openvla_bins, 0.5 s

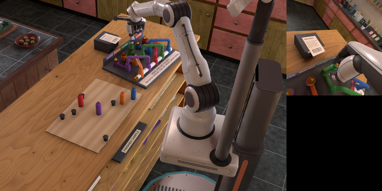R -71 -335 2083, -5 75 66, -3 -66 75, 12, tips 19 43 177, 22 89 178, 9 63 98, -14 59 88, -31 58 79. Base. Camera 1234, 5 -75 -65

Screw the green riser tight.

128 128 128 128 128 128 7 112 134 128 143 122 128 128 128 128 128 128 128 128 128 128 128 128 128
